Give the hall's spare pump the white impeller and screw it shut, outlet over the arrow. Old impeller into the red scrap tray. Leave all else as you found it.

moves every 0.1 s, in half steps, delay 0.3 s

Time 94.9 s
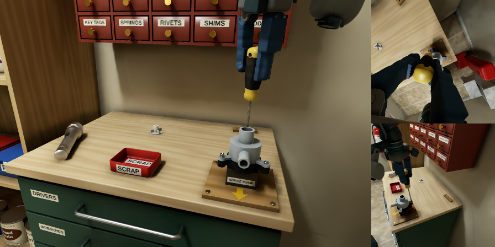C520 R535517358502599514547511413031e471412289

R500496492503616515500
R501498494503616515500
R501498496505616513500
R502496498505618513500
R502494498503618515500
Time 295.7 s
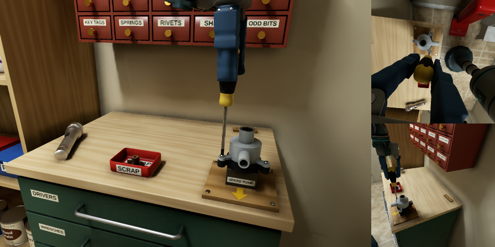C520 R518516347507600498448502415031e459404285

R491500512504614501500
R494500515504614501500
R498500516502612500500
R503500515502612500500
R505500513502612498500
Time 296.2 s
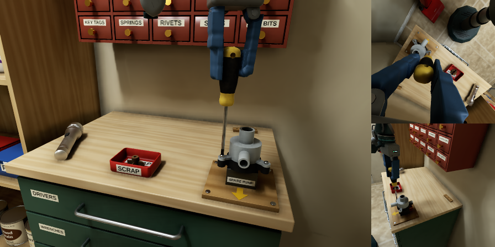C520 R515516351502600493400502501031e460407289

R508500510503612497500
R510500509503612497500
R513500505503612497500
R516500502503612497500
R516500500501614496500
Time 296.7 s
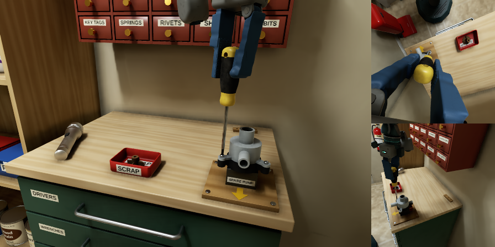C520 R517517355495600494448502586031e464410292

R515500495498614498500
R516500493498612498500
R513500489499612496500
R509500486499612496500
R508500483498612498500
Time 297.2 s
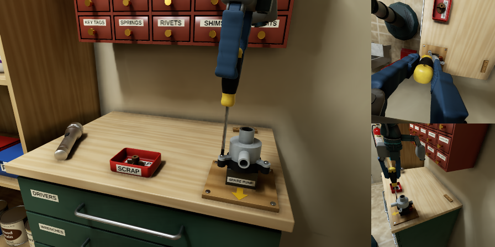C520 R521517355492600501547503588031e467411291

R506500481498612500500
R503500480496612499500
R498500481496608499500
R495500487496590499500
R496500491496568499500
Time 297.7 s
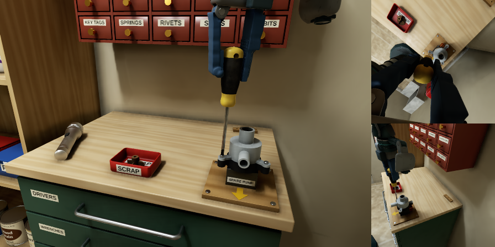C520 R524517352497600508600503505031e466408287

R497500495498538502500
hold
R497500497500502500500
hold
hold
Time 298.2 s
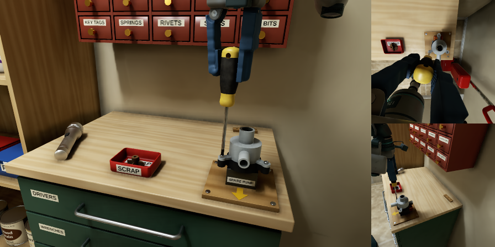C520 R523517350502600506584502446031e464406285

hold
R498490498
R498484498500490500500
R499484504500454500500
R500490510500414500500
R497496514502392500500
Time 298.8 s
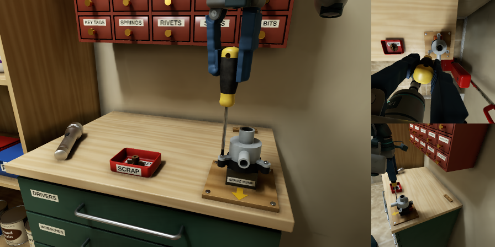C520 R523516350502600506584502445031e463406285

R495498513502388500500
R491496510502388500500
R490494510502388500500
R486496507502388500500
R485498505502390500500
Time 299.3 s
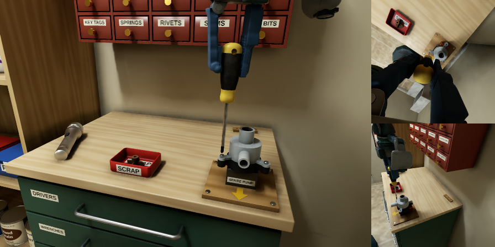C520 R523515353497600506599502516031e465408287

R483496502502390500500
R482496498500388500500
R482496496500388500500
R483498492500388500500
R486496491502388500500
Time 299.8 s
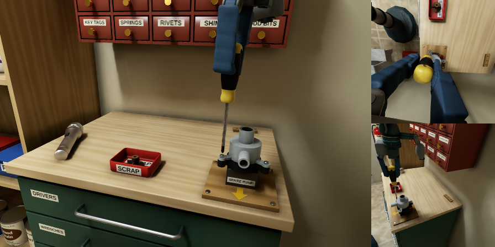C520 R520515355493600501538502592031e466410290

R486496489502388500500
R489496485500390500500
R491498484500390500500
R494498482500388500500
R496496481500388500500
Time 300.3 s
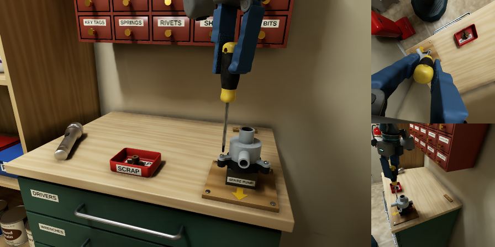C520 R516515354496600495440501580031e463409291

R500494482498388500500
R504496482498388500500
R506498485500388500500
R509496488500388500500
R511496488500390500500
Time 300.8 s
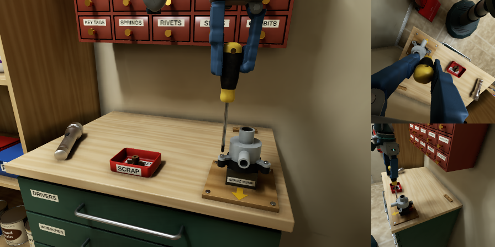C520 R516515350502600494400502491031e460406288

R512496491500392500500
R512496494500408498500
R507496497500432498500
R501498496500462498500
hold
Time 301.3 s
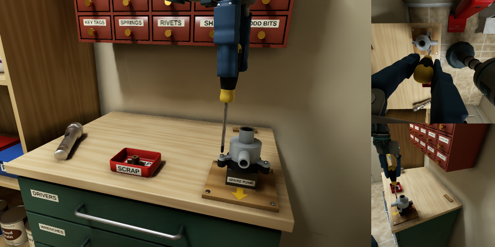C520 R519515347506600498455501411031e459404285

R498496498500498500500
hold
hold
R498498498502500500500
hold
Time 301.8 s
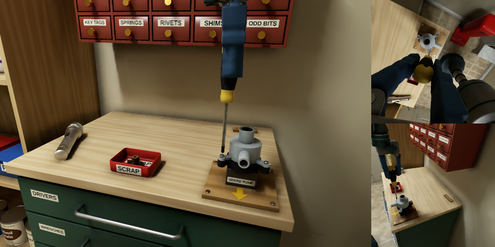C520 R520515347507600501486501401031e459404284

R497496495
hold
R498500498
R498504498
R498506498
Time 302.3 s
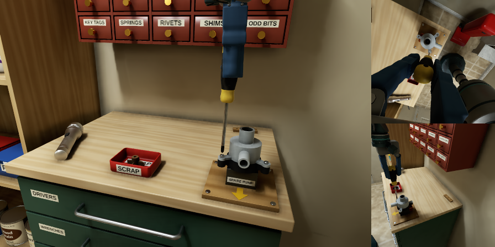C520 R520515347506600501487502401031e460404284

R497506497500506500500
R488504497500544500500
R482502500500586500500
R479502503500608500500
R482500508502612502500
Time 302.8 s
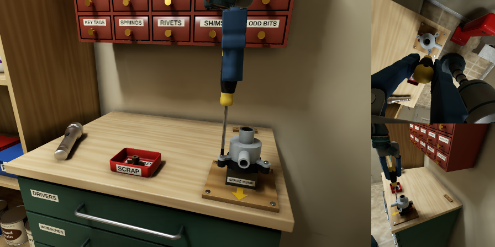C520 R520516347507600501485502401031e460404285

R485500511502612502500
R489500512503612503500
R493500513504612501500
R496500516504612501500
R498500516504612501500
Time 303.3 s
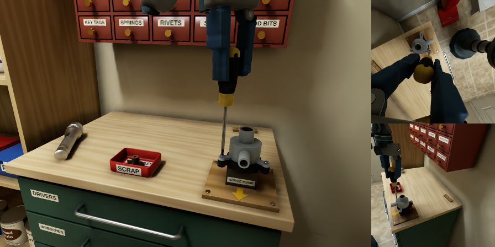C520 R516517349506600494413502452031e459406288

R503500515504612499500
R505500513504612499500
R509500512503612497500
R512498509503612497500
R515498506503612497500
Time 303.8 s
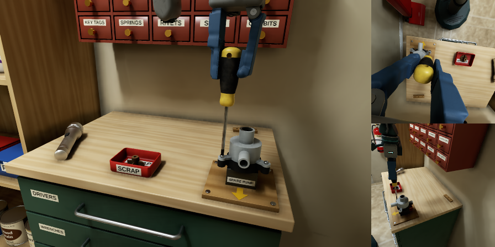C520 R516517353498600492413502550031e463409292

R516498502503612497500
R516498500501612496500
R515498495499610496500
R514498491499610496500
R513498487499612496500
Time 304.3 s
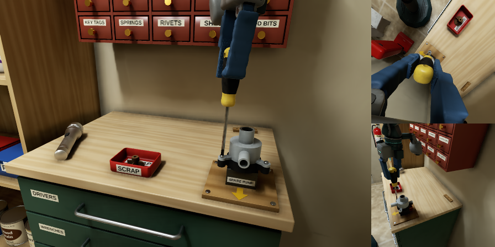C520 R519517355492600498498502600031e466412292

R511498486499612496500
R508498483497612497500
R506498483497612497500
R503498480496610499500
R498498481496608499500
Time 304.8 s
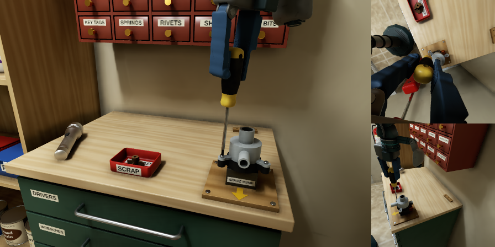C520 R523517354494600505584502554031e467410289

R495498485496592499500
R494498490496568499500
R497498495498536500500
R497498497498512500500
R498498498
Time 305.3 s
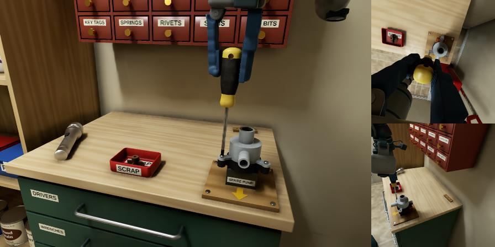C520 R523517350501600508592502461031e464406285

R498498498500500500500
hold
hold
R497490497
R498482498500492500500
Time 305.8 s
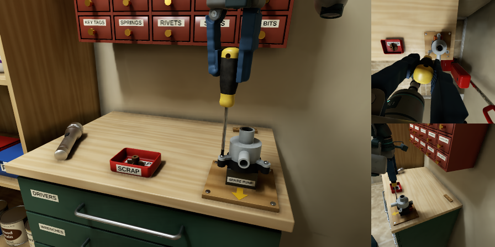C520 R523517350502600506584502446031e464406285

R500482502500454500500
R500490508500414500500
R499498514500394500500
R496498516502390500500
R491496512502388500500
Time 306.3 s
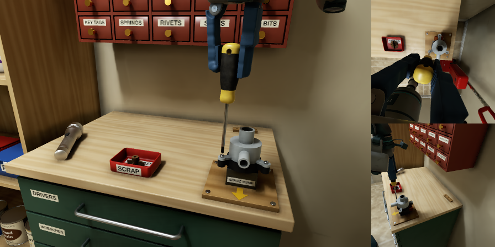C520 R523515350501600506591502458031e463406285

R490494508502388500500
R488496508502390500500
R487498505502390500500
R483498502502388500500
R482496500502388500500
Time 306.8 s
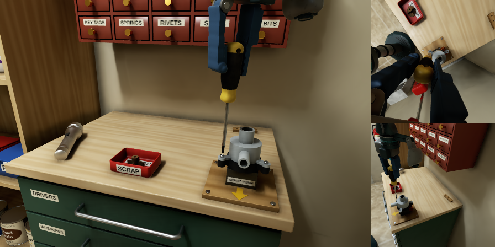C520 R522515354495600504584502554031e466409289

R482496498502388500500
R483496494500388500500
R484496490500388500500
R486496489500388500500
R489496485500390500500
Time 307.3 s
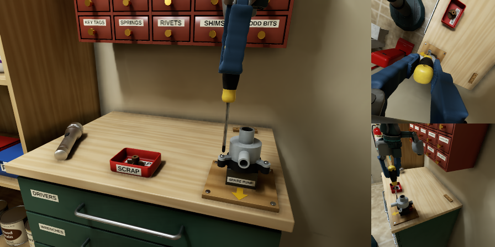C520 R519515355493600498498501600031e465410291

R489498483500390500500
R494498482500388500500
R496498483500388500500
R500496482500388500500
R502496482500388500500
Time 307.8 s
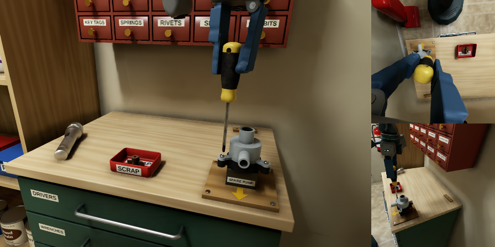C520 R516515353498600494414502551031e462408290

R506496485500388500500
R509496488500388500500
R511496488498388500500
R511496488500392498500
R510496492500410498500
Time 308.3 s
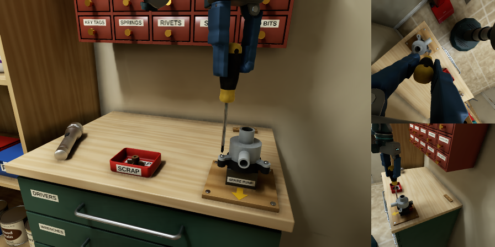C520 R517515349505600496418502443031e459405286

R507496495500432498500
R502496498500462500500
R500496498500486500500
hold
hold
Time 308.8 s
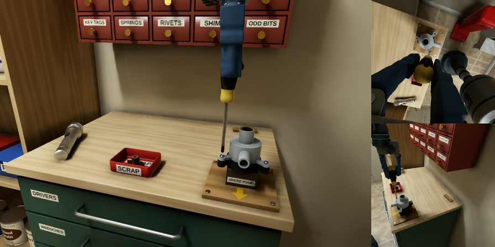C520 R520515347507600500480502402031e459404285

R497498497
hold
hold
R498496498502498500500
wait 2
R497500495
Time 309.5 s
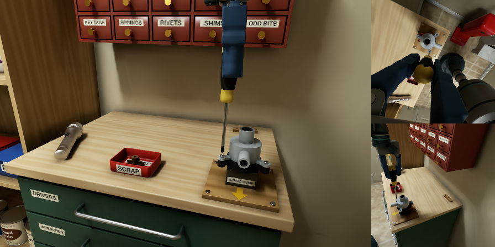C520 R520515347507600501486501401031e460404284

R497504495
R499508496
R498508498500506500500
R492506498500530500500
R486502499500554500500
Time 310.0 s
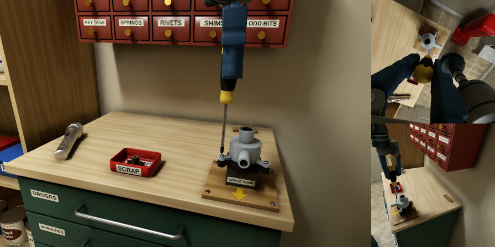C520 R520515347506600501487502401031e460404284

R483502502500568500500
R487502503500572502500
R488500506502572502500
R488500506502572502500
R488500506502572500500
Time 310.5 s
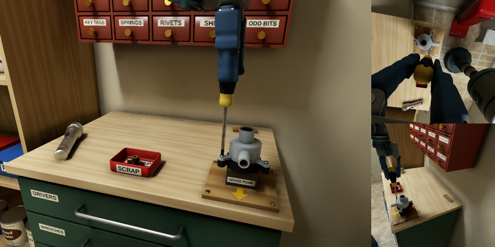C520 R518517347508600498455502411031e459404286

R490500508504570501500
R492500508504570501500
R494500509504572501500
R495500511504572501500
R498500510504570501500
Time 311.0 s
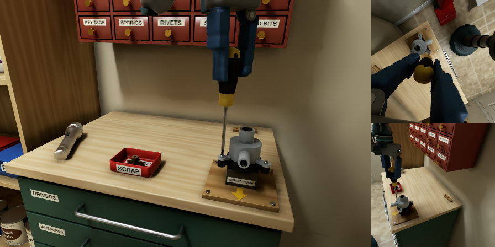C520 R516517349505600494410502456031e460406288

R499500506504558499500
R499500504504544499500
R500500500502524498500
R500500500502508498500
hold
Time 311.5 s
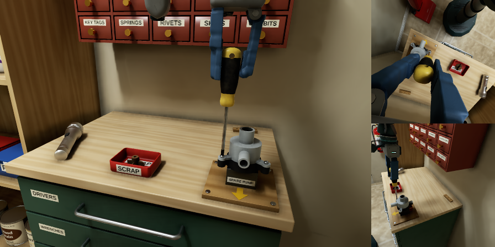C520 R515517351500600492402501520031e462408291

hold
hold
R499500504502526498500
R500500508502552498500
R502500509502564498500
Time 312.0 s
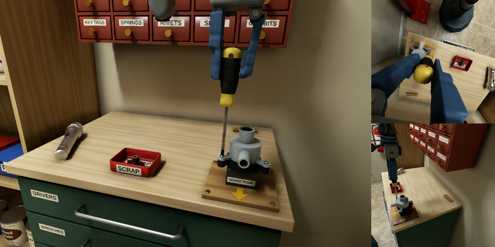C520 R516517352499600492404501527031e462409291

R503500507503566497500
R503500507503566497500
R505500505503566497500
R507500504502566498500
R507500504502564498500
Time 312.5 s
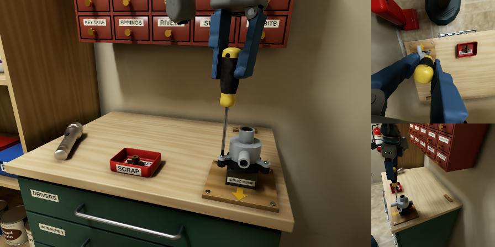C520 R516517354496600493427502568031e463410292

R506500501503556497500
R502500498501542496500
R500500498501526496500
hold
R498500498500504498500
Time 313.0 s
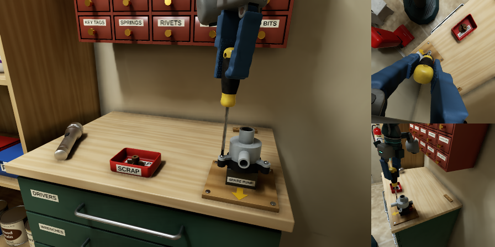C520 R518517355493600496471502596031e465411293

hold
hold
R504500499500528498500
R508500500500556498500
R509500498500570498500
R505500497500566498500
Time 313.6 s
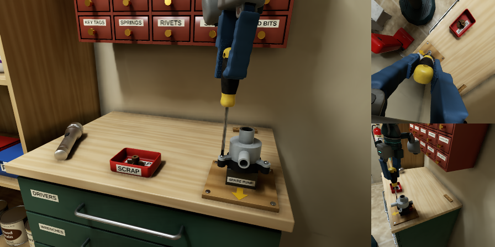C520 R518517355493600497479502598031e465411292

R501500496501544496500
hold
hold
hold
R499500496500504500500
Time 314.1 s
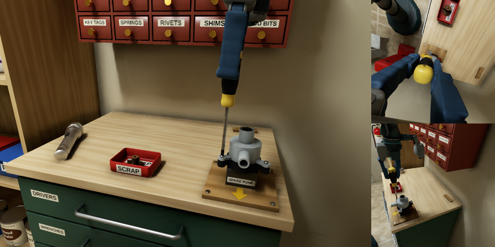C520 R519517355493600500524502597031e466411291

hold
hold
hold
R501500496500528500500
R505500495500550500500
R503500495500542500500
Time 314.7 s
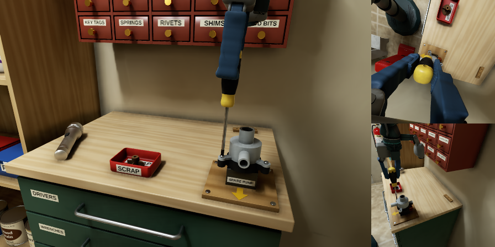C520 R520517355493600500525502597031e466411291

hold
hold
hold
hold
R497498497498496498500
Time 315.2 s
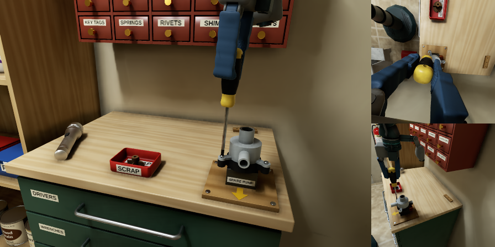C520 R521517355493600502545501589031e466410290

R494494499498488498500
R497490497
R497486497500496500500
R499486496
R498488498500498500500
